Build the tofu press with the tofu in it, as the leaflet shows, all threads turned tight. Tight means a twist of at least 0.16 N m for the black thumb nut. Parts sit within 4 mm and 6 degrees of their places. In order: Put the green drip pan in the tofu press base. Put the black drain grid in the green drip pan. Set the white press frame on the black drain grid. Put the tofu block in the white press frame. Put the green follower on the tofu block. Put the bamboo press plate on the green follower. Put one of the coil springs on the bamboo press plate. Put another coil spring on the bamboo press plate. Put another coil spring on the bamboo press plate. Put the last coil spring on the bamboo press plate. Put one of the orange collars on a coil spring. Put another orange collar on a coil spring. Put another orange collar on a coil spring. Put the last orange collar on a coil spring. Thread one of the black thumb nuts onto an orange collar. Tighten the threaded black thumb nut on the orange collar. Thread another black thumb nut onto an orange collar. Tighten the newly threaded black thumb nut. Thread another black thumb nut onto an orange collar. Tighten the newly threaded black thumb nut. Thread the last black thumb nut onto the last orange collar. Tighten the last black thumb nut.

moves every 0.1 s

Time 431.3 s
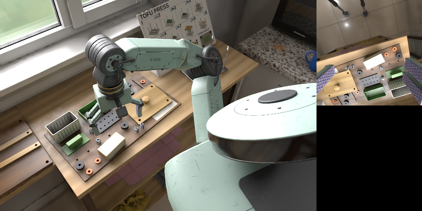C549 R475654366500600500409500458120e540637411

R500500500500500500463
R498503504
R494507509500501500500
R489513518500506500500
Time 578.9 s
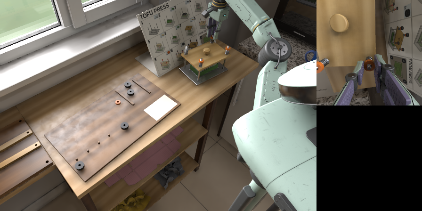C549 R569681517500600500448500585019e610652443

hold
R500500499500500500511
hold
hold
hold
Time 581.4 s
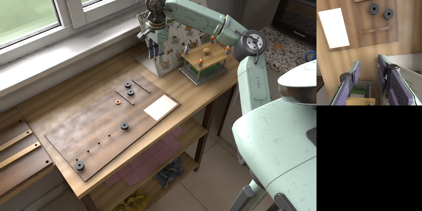C549 R500677467501600500441500580034e582644442

R458506471
R457507470500498501500
R459509471
R459513472500498500500
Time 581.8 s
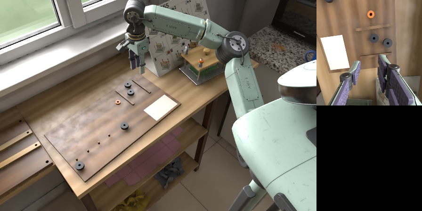C549 R482680454500600500439500579034e567644440

R461517473500498500500
R463524474
R467529477500499501500
R473535482
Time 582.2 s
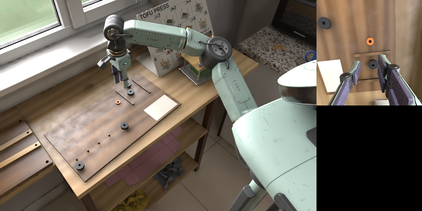C549 R466690443501600500437500578034e553649438

R481538487500499501500
R491532493
R497524497
R499512500
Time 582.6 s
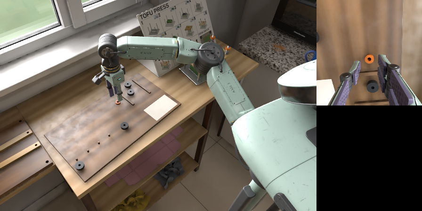C549 R460704439500600500436500577034e550655439

R500504500
hold
hold
hold
hold
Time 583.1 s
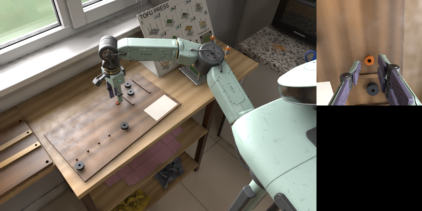C549 R460705439500600500436500577034e550656439

R500507500
R500514500
R500516500
R500513500
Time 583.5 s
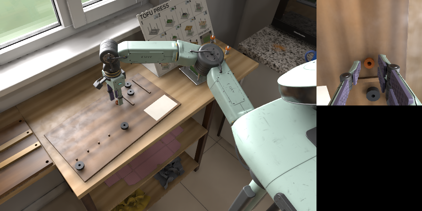C549 R460710439500600500436500577034e550658440

R500507500
hold
hold
R500500500500500500482
hold
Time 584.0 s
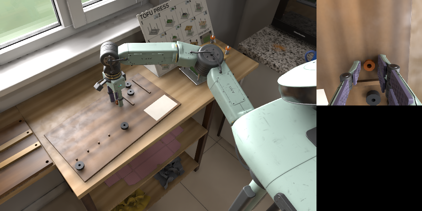C549 R460712439500600500436500577034e550658441

hold
hold
hold
hold
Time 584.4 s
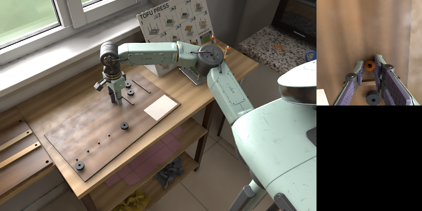C549 R460712439500600500436500577020e550658441

hold
R500500499500500500494
hold
R500500500
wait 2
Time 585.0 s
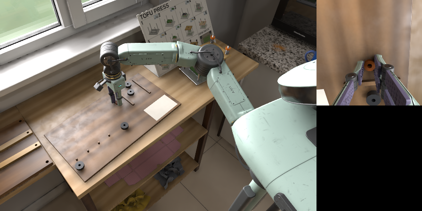C549 R460712439500600500436500577019e550658441

hold
hold
R501493501
R504485503
R514479510
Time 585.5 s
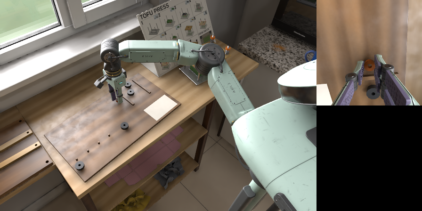C549 R461709439500600500436500577019e551657440

R524477517
R533477524
R536480526e532488505
R538480527
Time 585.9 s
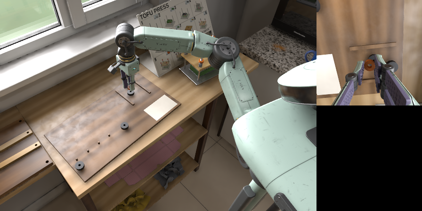C549 R474699449499600500436499577019e563652443

R540479528
R539480528
R538481528
R538481527
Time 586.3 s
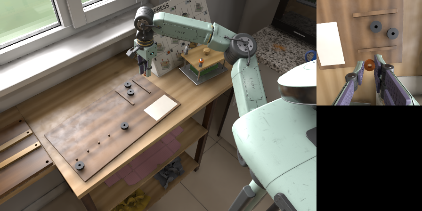C549 R491690461499600500436500577019e578649444

R539480528
R539479528
R538480528
R538481527
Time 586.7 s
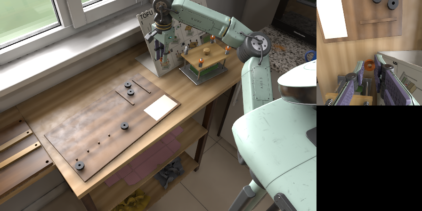C549 R510680475500600500436500577019e589646443

R538481527
R539480528
R538480528
R537482526
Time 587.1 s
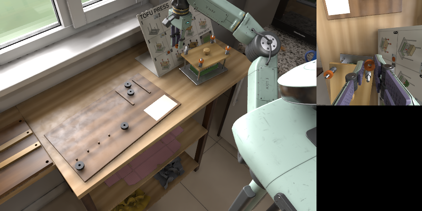C549 R527671488499600500436500577019e596644442

R533485523
R523495517
R514505511
R506507505
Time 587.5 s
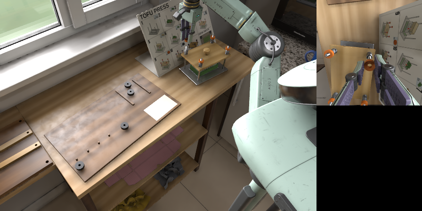C549 R536670494500600500436500577019e600644441

hold
R500500500
hold
R500500500
hold
R500502499
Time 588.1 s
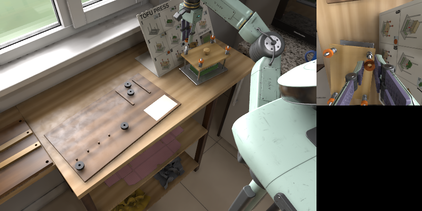C549 R536670494500600500436500577019e600645441

R500506500
R500511500
R500515500
R500517500
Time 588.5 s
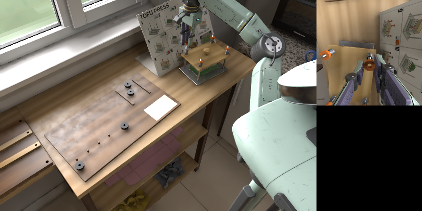C549 R536674494500600500436500577019e602646442

R500517500
R500514500
R500510500
R500506500
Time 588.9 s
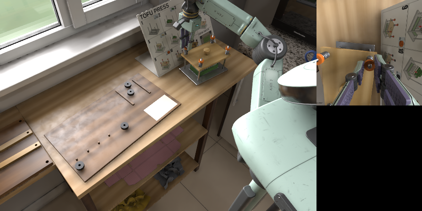C549 R536680494500600500436500577019e604649443

hold
hold
hold
R500499500500500500512
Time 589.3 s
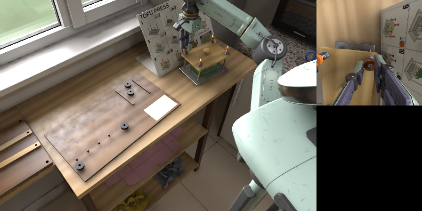C549 R536681494500600500436500577019e605650443

hold
hold
hold
hold
hold
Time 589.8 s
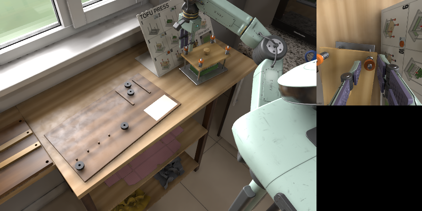C549 R536681494500600500436500577031e604649443

R499496499
R499489499
R495481493500500500511
R488475485
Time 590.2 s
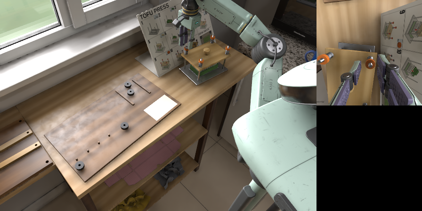C549 R535675492500600500436500577033e603647442

R480477475500499500500
R473488466500497500500e491488495
R468498460500493500500e492491497
R468505459499491500500
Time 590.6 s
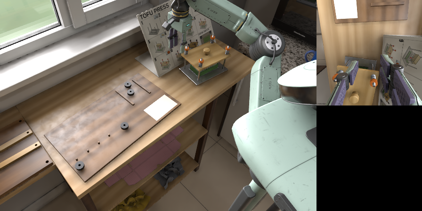C549 R523671477500600500431500572042e599642440

R468509459499489500500
R468511460499489500500
R468511459500488500500
R469510461500488500500
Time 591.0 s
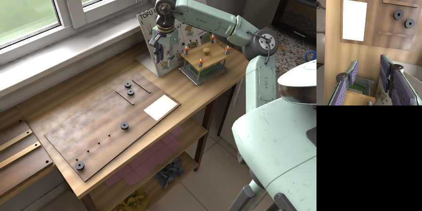C549 R509675459501600501419500559042e594642441

R468510460499488501500
R468510460499489501500
R469510461499489500500
R469510460499488500500e471508503
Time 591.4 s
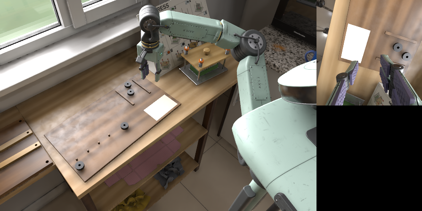C549 R497679443500600500411500546042e583643442

R468511459500488500500e467514505
R468511459500488501500
R468510459500488501500
R468510460500489500500
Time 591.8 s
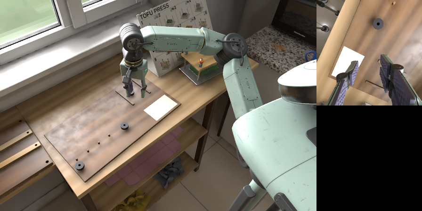C549 R481684423500600500404500527042e568647442

R468510461499489500500
R469510460499488501500
R469510459500488501500
R469510461500489500500
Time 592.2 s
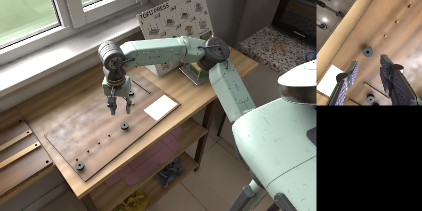C549 R468689405501600500400501509042e552648437

R467511460500488500500
R467511459500488501500
R468510459500488501500
R469510460500488501500
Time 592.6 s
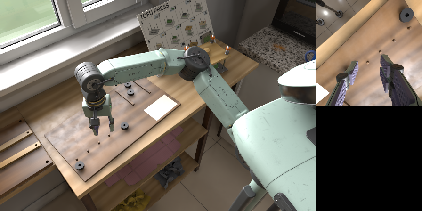C549 R454693387501600500400501491042e534651427

R469510460500489501500
R468510461500489501500
R470510462500491501500
R471511463500494501500
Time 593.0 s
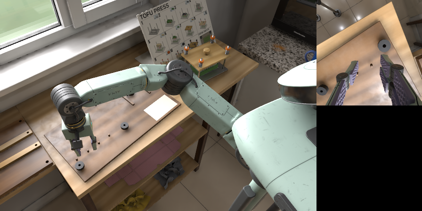C549 R442697371501600500403501477042e519655413

R477513471499496501500
R486515483
R492513492500500501500
hold
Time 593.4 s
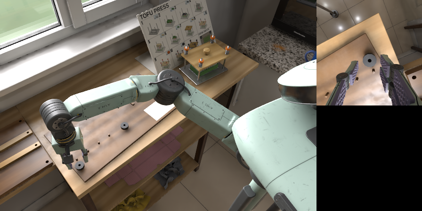C549 R434704362501600500404500474042e512658405

hold
hold
hold
R500505500
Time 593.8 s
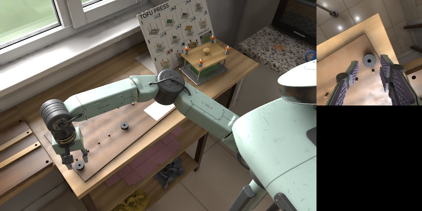C549 R434704362500600500403500474042e512658405

R501510500
R501514500
R500516500
R500514500
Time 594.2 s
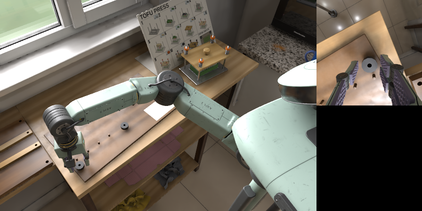C549 R435710362500600500403500474042e512661407

R500509500
R500504500
hold
hold
R500500500500500500480
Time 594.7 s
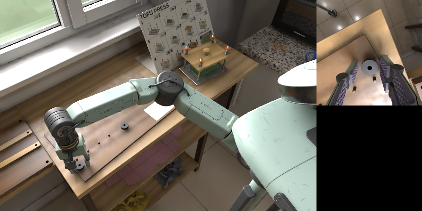C549 R435712362500600500403500474042e512662407

hold
hold
hold
hold
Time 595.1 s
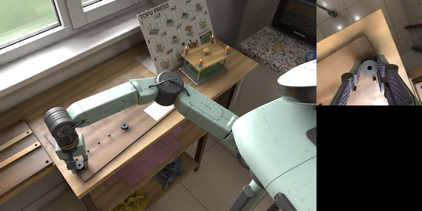C549 R435712362500600500403500474030e512662407

hold
R500500500500500500492
hold
hold
hold
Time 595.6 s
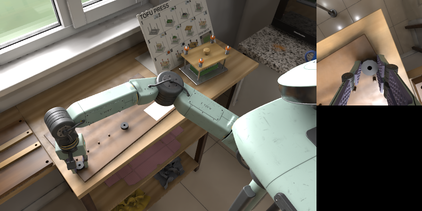C549 R435712362500600500403500474029e512662407

R501491501
R503482503
R511475511
R521474520
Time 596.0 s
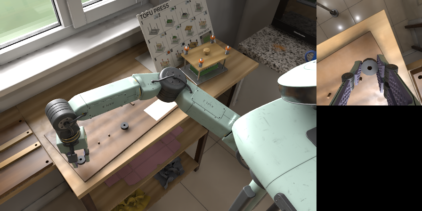C549 R437705364500600500404500474029e514659409

R530478529500499500500
R536484534
R539487536500499499500
R540489536500498498500
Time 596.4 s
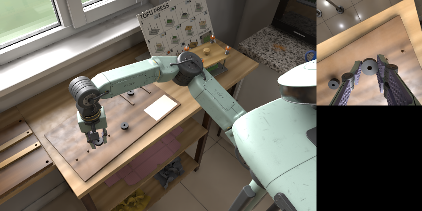C549 R454696380499600500404499472029e528654423

R539489537
R539489537499498499500
R539489536
R539489536500499499500
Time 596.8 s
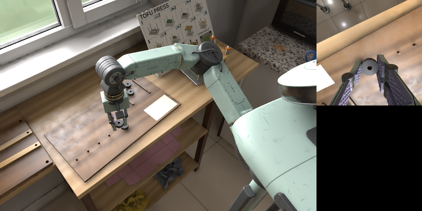C549 R471691396499600500405499470029e546652436

R539489537500498499500
R539489538
R540489538500499499500
R540489537500498499500
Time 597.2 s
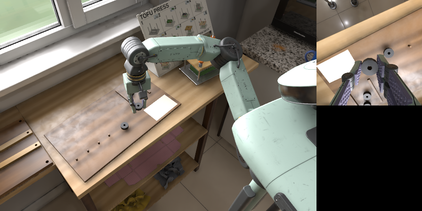C549 R488686413499600500405499468029e566653444

R538489536
R538489537500498499500
R539490536e544494500
R539490536500499499500e546488495
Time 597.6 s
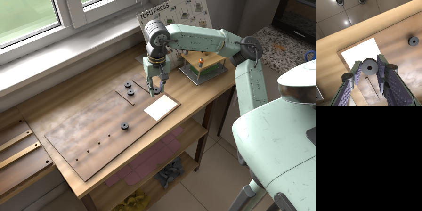C549 R502682427499600499406499465029e585654447

R539488537501498499500e541494495
R539488538e537501496
R538489536500499499500e537494491
R538489536500499499500e534492489
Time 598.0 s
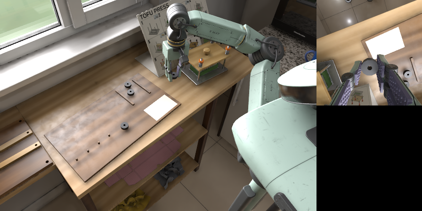C549 R519677443500600500407500463029e603652444

R539489536500498499500e530497491
R539489537500498500500e530493487
R538489536e526493487
R538489535501499500500e520499491
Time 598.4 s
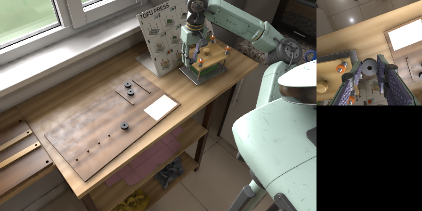C549 R537672459500600499408499461029e616649439

R535495534e519497490
R532502531e518494489
R522510520e513500494
R510515510e509507499
